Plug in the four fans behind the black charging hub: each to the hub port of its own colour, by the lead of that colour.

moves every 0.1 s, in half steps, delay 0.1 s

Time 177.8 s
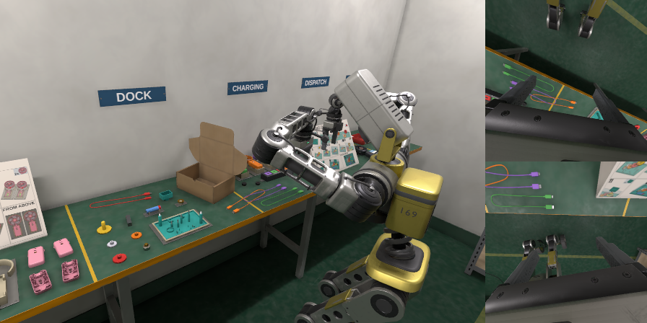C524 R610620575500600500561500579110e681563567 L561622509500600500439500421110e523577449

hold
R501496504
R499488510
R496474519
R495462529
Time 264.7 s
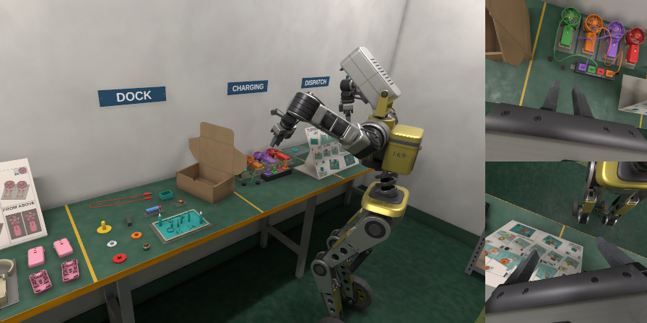C524 R647608622519598494470500405110e694571665 L545623577471588537578500562025e554555487

B495500524
B493500534
L499500498 B491500543
B489499550
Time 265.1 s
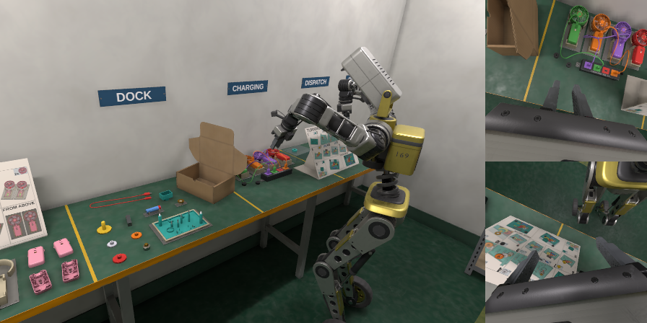C524 R643608620520598495478500402110e684571667 L544623567468588535573500568025e562555476

L501500497 B488499557
R500500500 B487499564
B486499569
L499500498 B485499574
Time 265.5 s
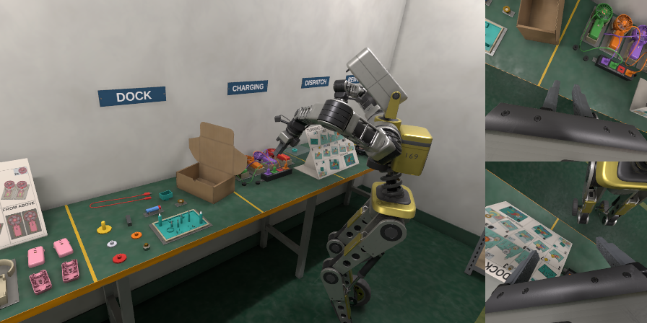C524 R635608614520598498493500400110e671571667 L546623546463588529562500578025e575555461

B484499577
B483499580
B483499581
B483499582
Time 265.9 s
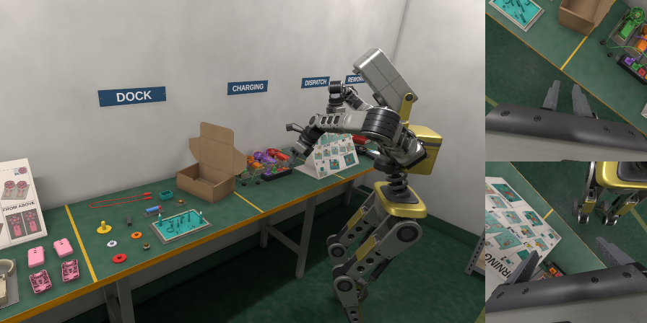C524 R625608603520598503516500401110e648571663 L554623517457588520542500591025e602555441

B483499581
B484499579
B484499575
B485499571
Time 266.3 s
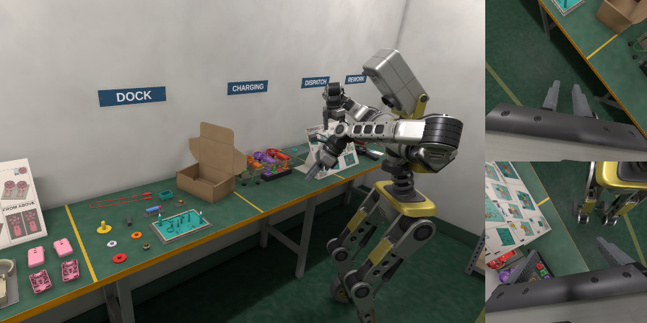C524 R618608590519598508540500408110e625571653 L569623488454588509519500598025e635555426

R500500500 B486499567
B488499561
B489499554
B490499546
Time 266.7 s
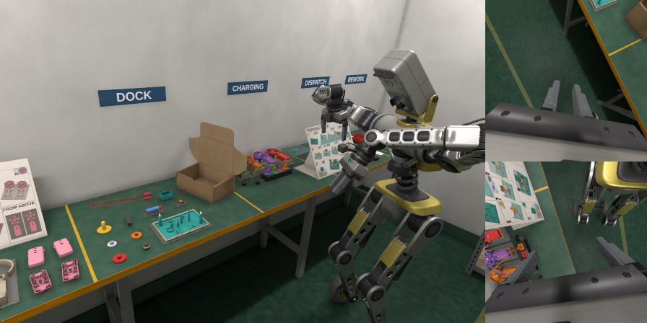C524 R614608577517598511557500418110e609571641 L587623468453588500499500600025e664555421

L499500503 B492500537
B494500529
B496500520
R499500503 B498500511
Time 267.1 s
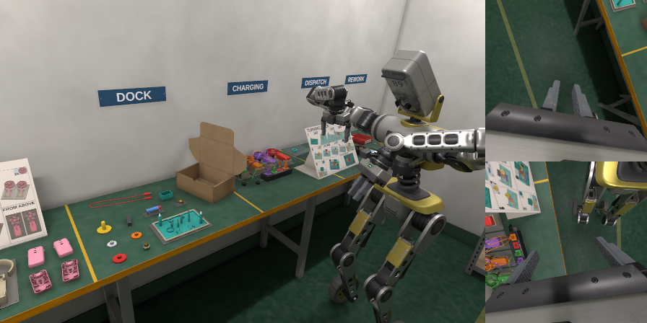C524 R613608570515598513567500425110e600571633 L600623459453588494487500599025e681555421

L498500501 B501500503
B507500501
B514500502
B521500504
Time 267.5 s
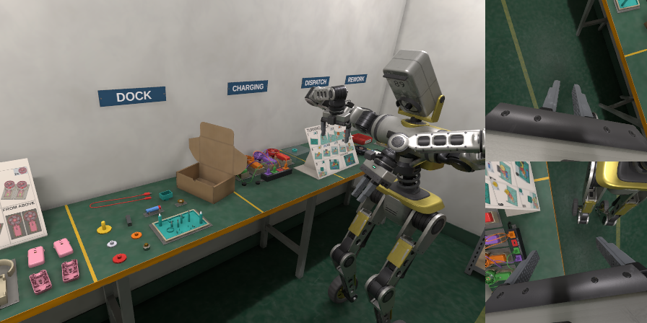C524 R613608569515598513568500427110e598572631 L601623457453588493485500599025e683555421

B528500506
B534500507
B540500508
B546501509
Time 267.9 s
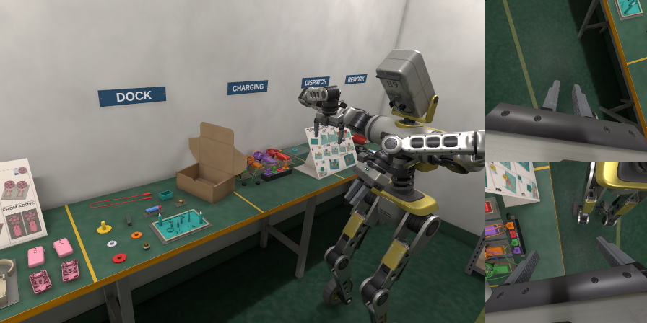C524 R602608562515598514569500428110e586572624 L592623451453588492483500599025e675555415

B552501511
B557501512
B561500512
B564500512
